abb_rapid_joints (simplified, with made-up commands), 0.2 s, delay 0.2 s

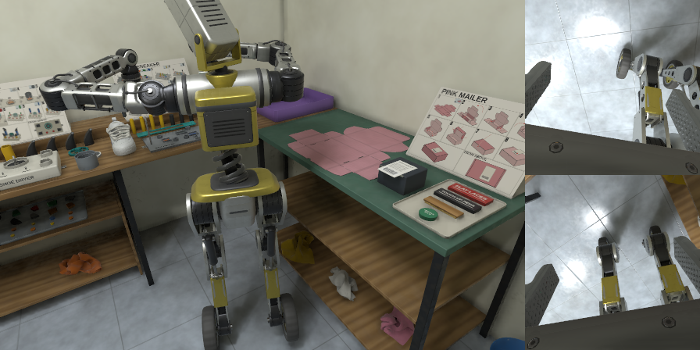R joints 100 9 -84 90 -80 97 -98, 402 32 249, 0 0 -100, 0 -100 0, 110. L joints 142 84 -123 128 106 -102 44, 303 335 250, 0 0 -100, 0 -100 0, 110. Torso joints 411. Base. Camera -1038 25 642, 87 -11 -48, -15 -99 -6
T_ROB_R: MoveAbsJ [99.8,8.8,-84.2,89.6,-80.3,97.3,-98.1], v10, fine, tool0;
T_ROB_R: g_MoveTo 110.0;
T_ROB_L: MoveAbsJ [142.1,84.1,-123.2,128.1,105.5,-101.7,44.1], v10, fine, tool0;
T_ROB_L: g_MoveTo 110.0;
Set_torso [411.3];
Set_base [0.0,0.0,0.0];

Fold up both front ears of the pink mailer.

T_ROB_R: MoveAbsJ [99.8,9.0,-84.2,89.7,-80.3,97.3,-98.2], v200, fine, tool0;
T_ROB_L: MoveAbsJ [142.1,83.9,-123.2,128.1,105.6,-101.6,44.2], v200, fine, tool0;
Set_base [6.0,-0.2,-8.0];
